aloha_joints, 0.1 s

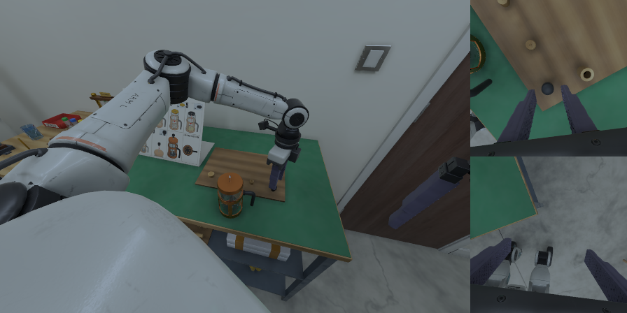R joints 115 34 -93 101 -67 97 -112, 422 -127 235, 0 0 -100, 0 -100 0, 128. L joints 107 35 -118 89 105 -72 145, 510 200 60, 0 0 -100, 99 11 0, 44. Torso joints 365. Base. Head 42 40. Camera 133 57 492, 57 51 -64, 67 -74 0
[1.865, 0.605, -2.065, 1.556, 1.829, -1.264, 2.528, 0.34, 2.009, 0.588, -1.625, 1.763, -1.175, 1.686, -1.953, 1.00, 0.365, 0.000, 0.000, 0.000, 0.736, 0.699]

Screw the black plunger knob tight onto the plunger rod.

[1.844, 0.611, -2.070, 1.565, 1.809, -1.238, 2.536, 0.34, 2.009, 0.587, -1.625, 1.761, -1.175, 1.686, -1.953, 1.00, 0.365, 0.000, 0.000, 0.000, 0.733, 0.700]
